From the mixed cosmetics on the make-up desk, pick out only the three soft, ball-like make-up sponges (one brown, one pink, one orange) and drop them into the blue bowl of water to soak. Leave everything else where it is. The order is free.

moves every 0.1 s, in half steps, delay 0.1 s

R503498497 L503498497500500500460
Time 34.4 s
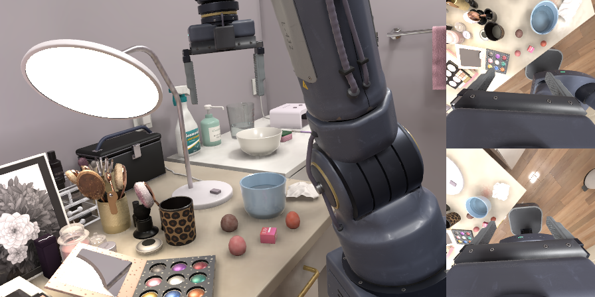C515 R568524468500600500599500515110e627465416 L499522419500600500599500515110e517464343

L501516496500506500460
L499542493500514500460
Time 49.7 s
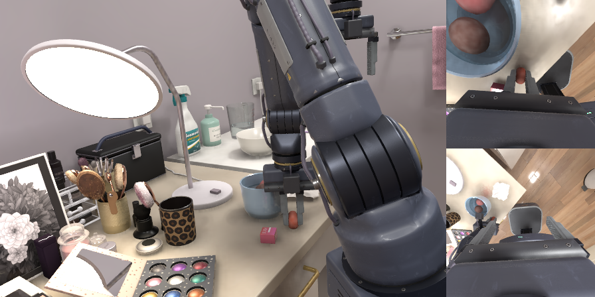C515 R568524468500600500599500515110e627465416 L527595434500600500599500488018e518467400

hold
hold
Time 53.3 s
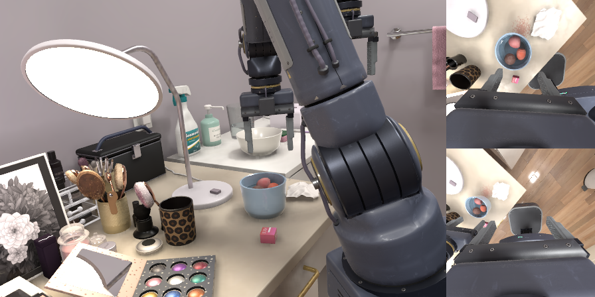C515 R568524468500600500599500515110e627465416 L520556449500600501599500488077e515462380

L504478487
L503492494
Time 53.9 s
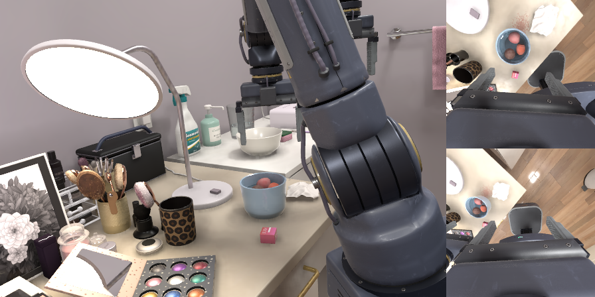C515 R568524468500600500599500515110e627465416 L520552447500600500599500488110e514461376

hold
hold
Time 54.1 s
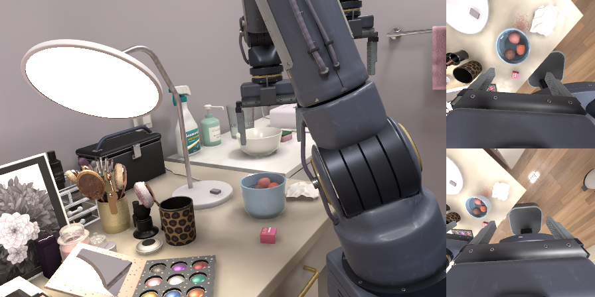C515 R568524468500600500599500515110e627465416 L520552447500600500599500488110e514461376

hold
hold
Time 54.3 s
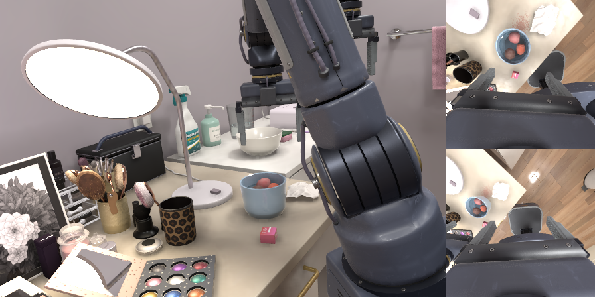C515 R568524468500600500599500515110e627465416 L520552447500600500599500488110e514461376

hold
hold
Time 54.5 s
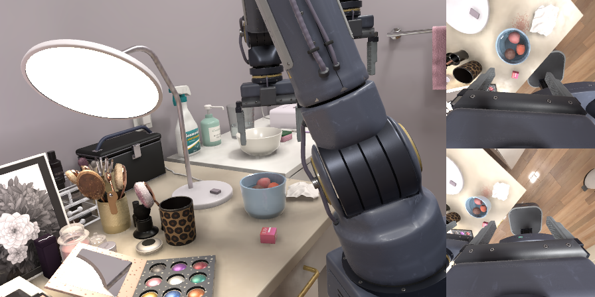C515 R568524468500600500599500515110e627465416 L520552447500600500599500488110e514461376

hold
hold
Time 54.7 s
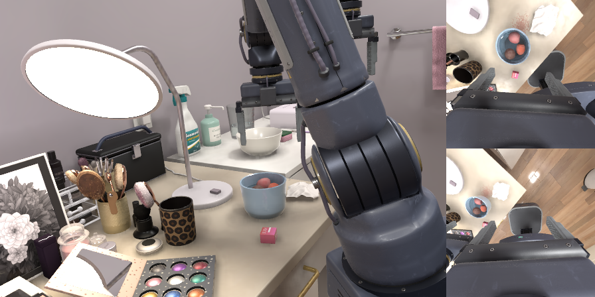C515 R568524468500600500599500515110e627465416 L520552447500600500599500488110e514461376

hold
hold
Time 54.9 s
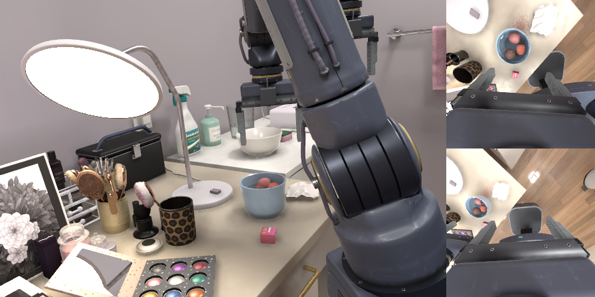C515 R568524468500600500599500515110e627465416 L520552447500600500599500488110e514461376

hold
hold
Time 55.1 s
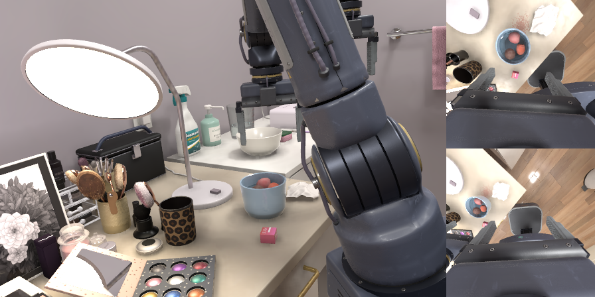C515 R568524468500600500599500515110e627465416 L520552447500600500599500488110e514461376

hold
hold
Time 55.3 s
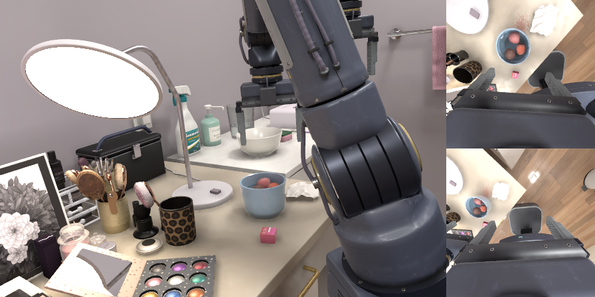C515 R568524468500600500599500515110e627465416 L520552447500600500599500488110e514461376

hold
hold
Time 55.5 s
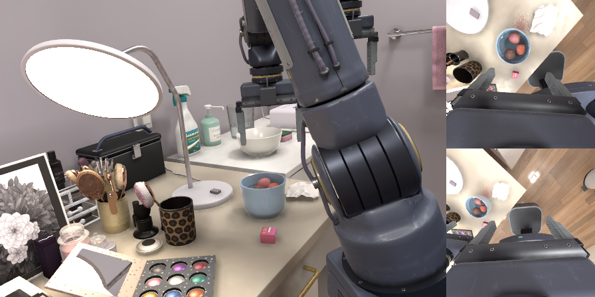C515 R568524468500600500599500515110e627465416 L520552447500600500599500488110e514461376

done
